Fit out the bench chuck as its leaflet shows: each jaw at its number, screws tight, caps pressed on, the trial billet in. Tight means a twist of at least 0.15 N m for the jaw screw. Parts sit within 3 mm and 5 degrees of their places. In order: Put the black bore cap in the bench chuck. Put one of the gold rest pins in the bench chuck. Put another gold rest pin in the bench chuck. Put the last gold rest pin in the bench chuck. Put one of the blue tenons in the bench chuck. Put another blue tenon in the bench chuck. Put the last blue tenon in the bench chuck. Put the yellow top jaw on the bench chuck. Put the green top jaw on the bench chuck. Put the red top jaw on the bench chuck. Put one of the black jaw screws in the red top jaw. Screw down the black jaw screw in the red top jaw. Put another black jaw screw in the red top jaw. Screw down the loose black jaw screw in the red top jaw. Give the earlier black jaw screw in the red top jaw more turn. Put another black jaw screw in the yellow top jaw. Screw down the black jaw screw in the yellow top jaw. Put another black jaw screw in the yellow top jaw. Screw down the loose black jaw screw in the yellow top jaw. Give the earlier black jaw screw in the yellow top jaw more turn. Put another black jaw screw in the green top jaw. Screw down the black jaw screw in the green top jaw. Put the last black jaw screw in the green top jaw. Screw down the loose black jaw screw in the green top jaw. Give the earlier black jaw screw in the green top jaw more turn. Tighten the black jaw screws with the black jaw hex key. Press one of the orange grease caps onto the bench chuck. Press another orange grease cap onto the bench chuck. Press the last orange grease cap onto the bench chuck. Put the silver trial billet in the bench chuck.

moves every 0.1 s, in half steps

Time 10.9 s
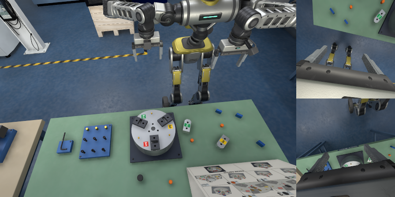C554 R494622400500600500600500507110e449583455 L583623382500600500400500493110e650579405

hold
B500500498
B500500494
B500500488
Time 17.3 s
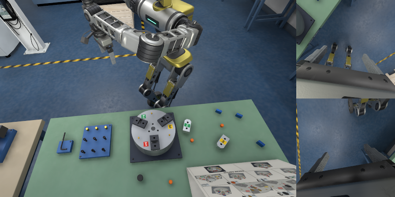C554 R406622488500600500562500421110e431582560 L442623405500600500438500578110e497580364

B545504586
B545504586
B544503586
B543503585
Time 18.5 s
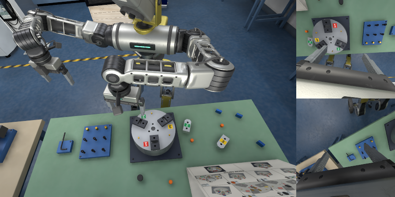C554 R394622362500600500598500481110e365582432 L476623323500600500402500518110e545580329

B530502559
B528501554
R499498502 B526501549
B523501544
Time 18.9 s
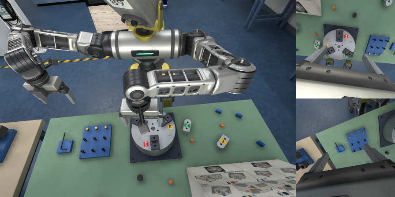C554 R403622336500600500600500497110e364582398 L490623310500600500400500503110e558580327

B520501539
B517500533
L497500501 B514500527
B510500520
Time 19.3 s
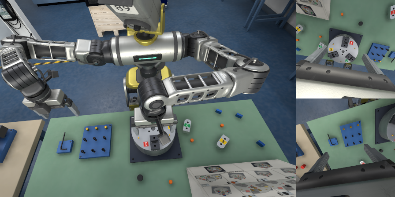C554 R411621321500600500600500507110e366582377 L500623303500600500400500493110e567580326

R499500502 B507500514
B504500508
L498498499
hold
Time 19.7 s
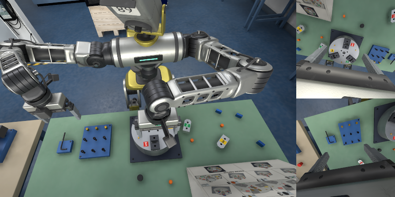C554 R413621318500600500600500509110e367582372 L502623302500600500400500491110e569580326

R499500502
hold
hold
R489514503500526500500
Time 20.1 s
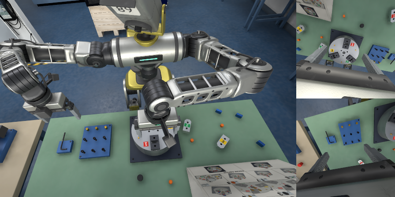C554 R412622318500600500600500507110e367583372 L502623302500600500400500491110e569579326

R475530505500554500500
R468544506500568500500
R468554508500574500500
R468562508500576500500
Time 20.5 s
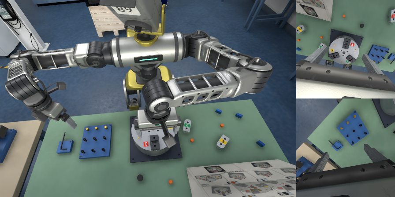C554 R406632320501600500590499456110e365597374 L502622302500600500400500491110e569579326

R467568506500576500500e504602514
R468574506502574501500e507584523
R470578507501570503500e505556535
R475572506499556502500e501526540
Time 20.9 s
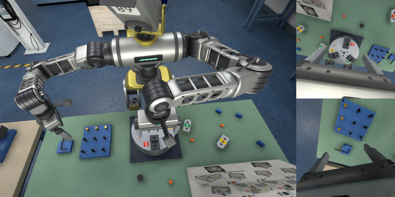C554 R399648321500600500555500417110e366616379 L502623302500600500400500491110e569579326

R482560505499540502500
R489546503500524500500
R494532500500514500500
R497518501
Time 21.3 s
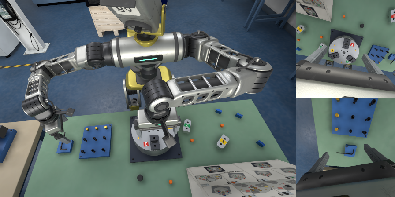C554 R397657322500600501540500408110e366619384 L502622302500600500400500491110e569580326

hold
hold
hold
R516494490 L518496508500494500500
R529490482 L534494513500488500500
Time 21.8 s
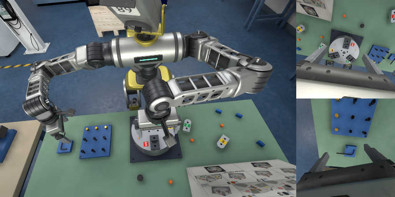C554 R398657321500600500540500409110e366618383 L503622303500600500401500490110e570579327

R523492489e497480478 L529494509
R508496496e505520491
Re510540495
Re510540495
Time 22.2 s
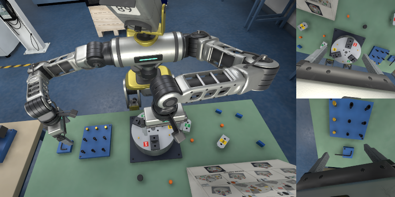C554 R401656319500600500540500409110e366619380 L506621304500600500401500486110e573579328

Re512542496 L500502500500498500500
Re515546492 L500500500
R503500499500500500460e516544489 L502500501
R518500489500502500460e502500480 L521500507500494500500
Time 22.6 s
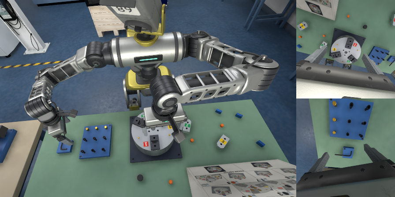C554 R401656319500600500540500409106e369628378 L506622304500600500401500485110e574579328

R538498479500502500460e487452468 L543496516500486500500
R549498474500502500463e486438460 L556496521500480500500
R551500473e502476450 L558498521500478500500
R554502469498502499500 L560500524500478500500
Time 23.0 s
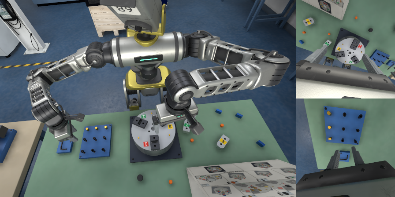C554 R410656314500600501539501408037e368620369 L517621308500600499404500472110e584579333

R559504467498502499500 L563502525502478501500
R569504464500502500500e541538425 L575506527502474501500
R582508455500502500500e546518416 L590512534501468498500
R592510450500502500500e552508412 L599516537501464498500
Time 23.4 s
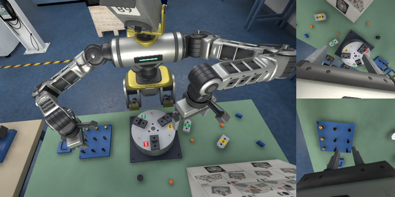C554 R425657306500600500538500407037e377628353 L533622314500600500411500454110e598582342

R595512449500502500500e556498413 L601518538500464500500
R595514449498504499500e556488419 L601522538500464500500
R595516449e556480426 L601524539502464501500
R594518451499502497500e559474431 L601526539503466499500
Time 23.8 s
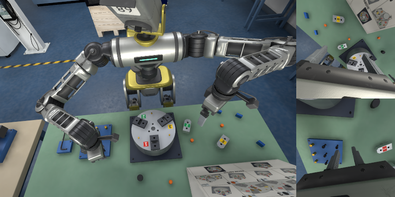C554 R446660295499600500536500407037e390626335 L555627322499600499427499432110e614588361

R592520450501502498500e564470435 L599530539501466498500
R592524450501504498500e568470440 L598534536501464498500
R592526450e576486449 L598536536500464500500
R587528453498502499500 L596536536500468500500
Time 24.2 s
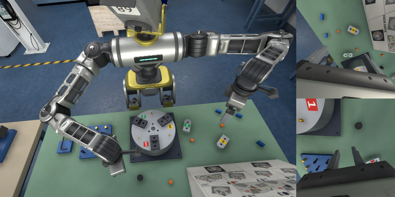C554 R465665285499600501534501406037e405621322 L576634331500600500448499415110e623595384

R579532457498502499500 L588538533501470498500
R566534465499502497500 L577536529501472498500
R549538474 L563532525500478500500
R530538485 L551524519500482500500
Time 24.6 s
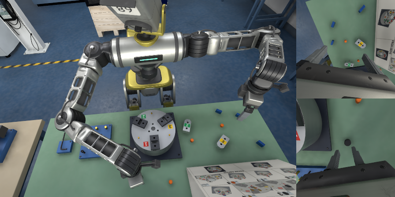C554 R480671277499600500533500405037e420623317 L593642337500600500466500406110e623600402

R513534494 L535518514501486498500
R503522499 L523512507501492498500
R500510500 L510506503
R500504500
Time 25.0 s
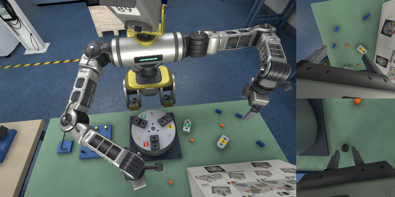C554 R481676276500600500533500406037e422625317 L599645339500600500472500404110e623601406

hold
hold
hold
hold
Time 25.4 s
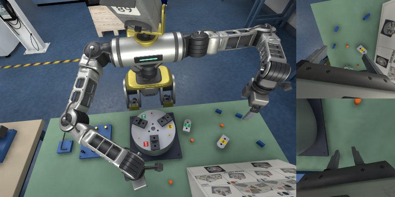C554 R481677276500600500533500406037e422625317 L599645339500600500472500404110e623601406

hold
R487496508500494500500
R471492518500486500500
R455488527500476500500
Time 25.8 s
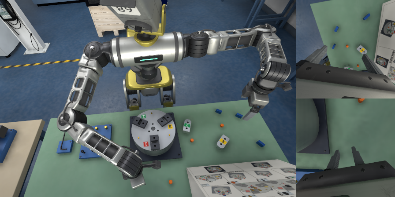C554 R478676278500600500537500407037e418625318 L599645339500600500472500404110e623601406

R448490531500472500500
R450498530502474501500
R460506525502478501500
R479510514
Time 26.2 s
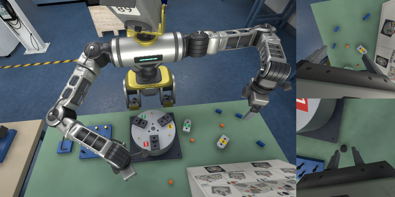C554 R468675284500600500554500416037e407624322 L599645339500600500472500404110e623601406

R492510504500496500500
R500508500
hold
hold
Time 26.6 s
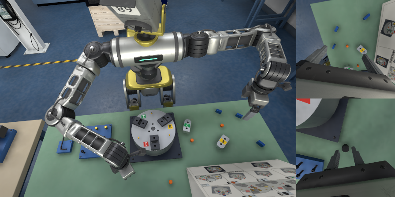C554 R467677284500600500556500417037e406625323 L599645339500600500472500404110e623601406

hold
R498506499
R494514498
R494520500
R498520499
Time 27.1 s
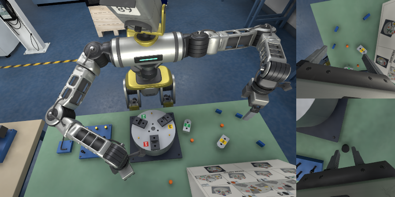C554 R467679284500600500556500417037e406626323 L599645339500600500472500404110e623601406

R500518500
R502516501
R500512500
R500508500
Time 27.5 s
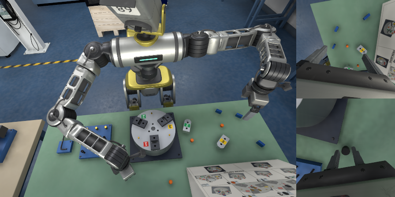C554 R467683284500600500556500417037e406627324 L599645339500600500472500404110e623601406

R500504500
hold
R500500500500500500462
hold
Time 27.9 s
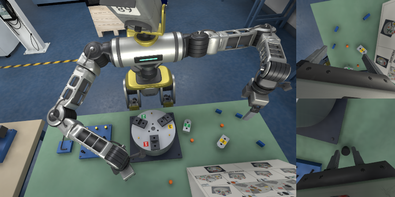C554 R467683284500600500556500417027e406627324 L599645339500600500472500404110e623601406

hold
hold
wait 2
R500488500
R500474500
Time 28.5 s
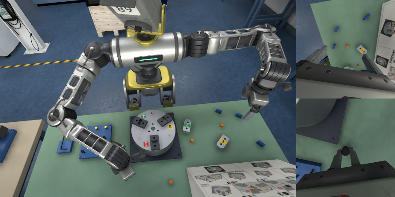C554 R467682284500600500556500417024e406627324 L599645339500600500472500404110e623601406

R503452503
R507434511
R519420525
R531416540
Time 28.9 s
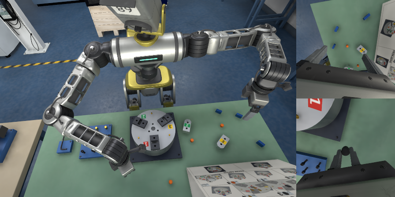C554 R469669287500600500556500417024e406622322 L599645339500600500472500404110e623601406

R541424554e516468482
R548436564e518450478
R552450572e522446478
R557462578e530452478
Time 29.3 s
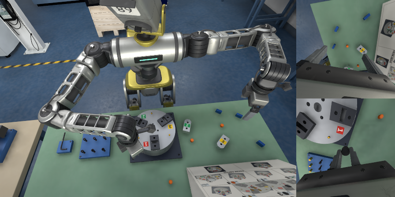C554 R478655300500600499556500417024e410613318 L599645339500600500472500404110e623601406

R560474581e540466480
R560482581e551482481
R557494576e552496483
R550506567500498500500
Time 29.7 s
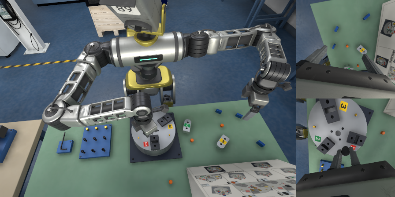C554 R491651317500600500556500417024e420608314 L599645339500600500472500404110e623601406

R538520552
R526530536
R515532520
R504526506
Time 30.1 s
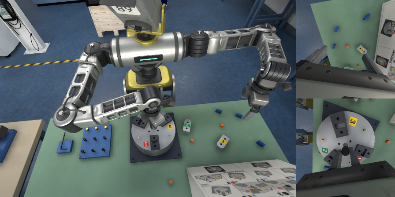C554 R497656326500600500556500417024e427611312 L599645339500600500472500404110e623601406

R500516500
hold
hold
hold
R501500498503500499500
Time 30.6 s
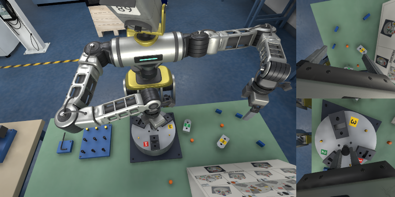C554 R497658326500600500556500417024e427612313 L599645339500600500472500404110e623601406

R503500499
R503504499
R502508501501500498500
R500514500
